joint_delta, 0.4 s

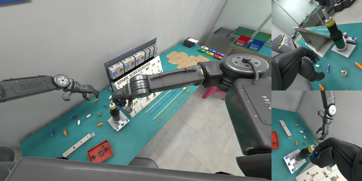R joints 91 18 -103 117 59 -49 44, 379 102 261, 0 -1 -100, 38 93 -1, 9, tips 13 29 104, 20 52 105, 5 49 105, -9 35 47, -18 36 43. L joints 94 71 -124 98 126 -34 -59, 464 309 167, -4 -2 -100, -50 86 0, 37, tips 13 -14 104, 20 -64 105, 5 -64 105, -8 -34 56, -18 -33 49. Torso joints 793. Base. Head 4 52. Camera 129 7 706, 61 5 -79, 8 -100 0

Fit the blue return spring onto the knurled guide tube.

R529409528391593510438491t502512496i499493498m500496498r500500500l500500500 L497497499498502504498501t500500500i500500500m500500500r500500499l499500499 T503 B500500500 E500500
